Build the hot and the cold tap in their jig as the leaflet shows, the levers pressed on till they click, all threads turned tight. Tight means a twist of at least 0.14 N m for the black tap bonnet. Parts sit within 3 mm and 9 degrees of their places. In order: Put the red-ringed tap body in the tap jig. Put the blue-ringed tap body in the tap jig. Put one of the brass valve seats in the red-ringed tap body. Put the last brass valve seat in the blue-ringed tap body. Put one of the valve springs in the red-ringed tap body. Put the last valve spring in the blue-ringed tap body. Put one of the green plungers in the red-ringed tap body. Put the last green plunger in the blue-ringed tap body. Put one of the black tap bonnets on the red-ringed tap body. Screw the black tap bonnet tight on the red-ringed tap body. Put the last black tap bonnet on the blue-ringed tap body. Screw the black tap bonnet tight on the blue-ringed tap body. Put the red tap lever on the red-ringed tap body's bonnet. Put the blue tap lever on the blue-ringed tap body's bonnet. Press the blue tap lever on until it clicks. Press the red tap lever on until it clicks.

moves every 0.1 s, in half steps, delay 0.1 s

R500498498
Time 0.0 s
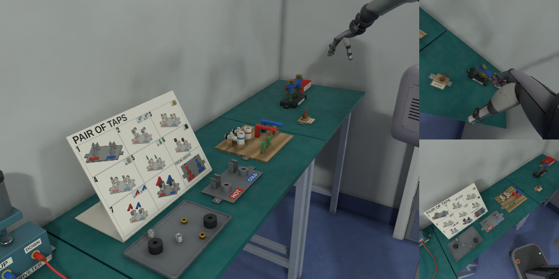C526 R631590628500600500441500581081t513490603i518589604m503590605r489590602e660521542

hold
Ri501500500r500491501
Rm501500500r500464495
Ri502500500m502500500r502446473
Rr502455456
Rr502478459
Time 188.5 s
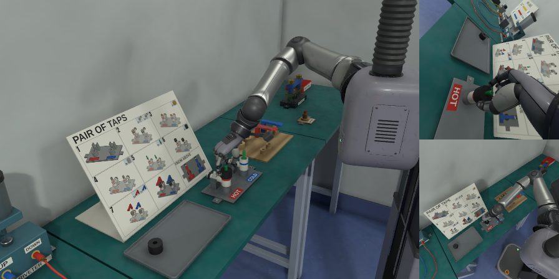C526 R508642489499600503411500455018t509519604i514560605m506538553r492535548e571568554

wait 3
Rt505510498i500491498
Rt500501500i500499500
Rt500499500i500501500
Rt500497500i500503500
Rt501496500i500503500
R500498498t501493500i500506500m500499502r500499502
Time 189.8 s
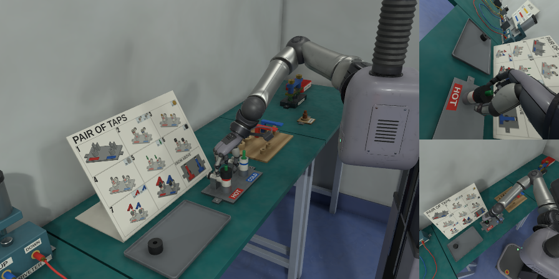C526 R508642489499600502412500452029t511510604i513568605m506537557r491534550e571567554

Rt501500500
hold
hold
hold
R502488498
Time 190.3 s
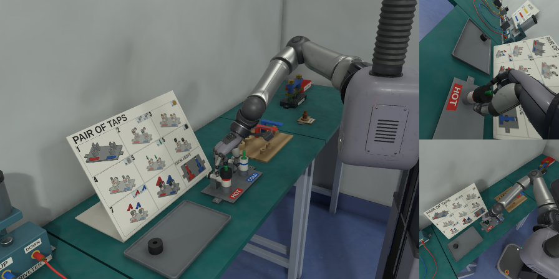C526 R508642489499600502412500452030t512510604i512569605m506536562r491533555e571567554

R502466498
R497448492
R489438483500498500500
R476448466500494500500
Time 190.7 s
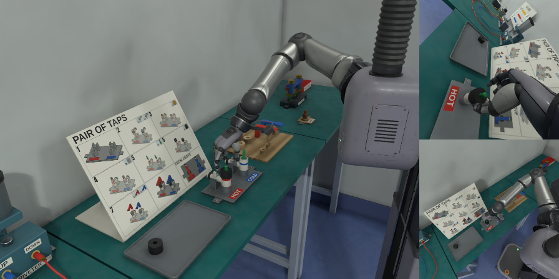C526 R508636489499600502412500452030t512510604i512569605m506537562r491533555e572565554

R460468447500492500500
R449494429500490500500
R438512416500488498500
R435524408498486498500e409508430
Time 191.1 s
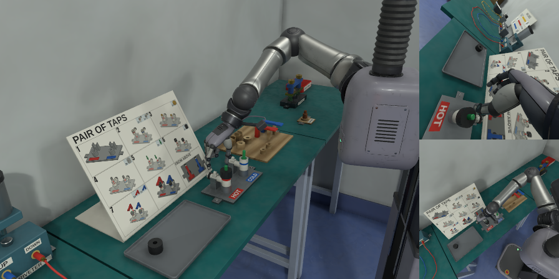C526 R501631479499600502415500447030t512510604i512569605m506537562r491533555e564559548

R431528407498486500500e413522426
R433530404498486500500
R431532405500488500500
R431532405498488500500
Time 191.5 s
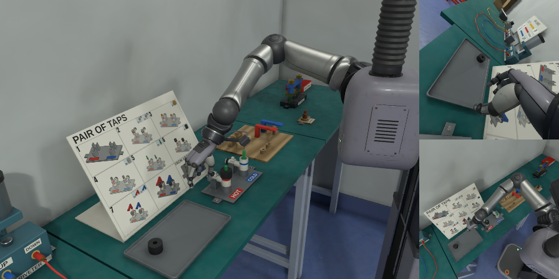C526 R488636462500600502420501440030t512510604i512569605m506537562r491533555e547562535

R431532407498488502500e442540410
R433532406498486502500e449552409
R433532406500486502500e455558401
R433532408500486500500e465564398
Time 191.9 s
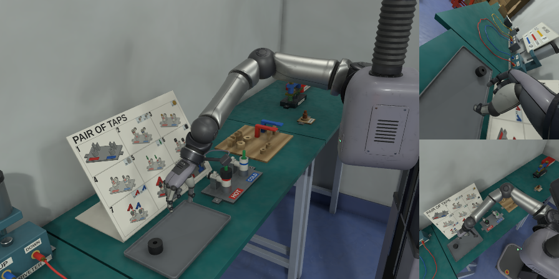C526 R476642445500600501425501434030t512510604i512569605m506537562r491533555e536568518

R436528414500488500500e477566399
R445526426498490500500
R456520443498492502500
R471514462
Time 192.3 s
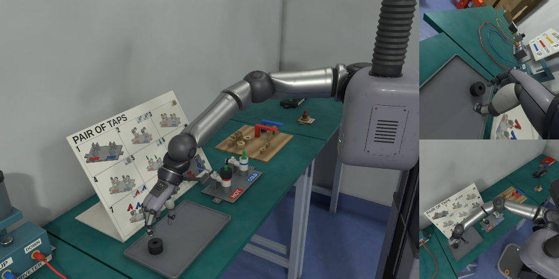C526 R465648430501600500430501428030t512510604i512569605m506537562r491533555e531580499

R487506481500498502500
hold
hold
hold
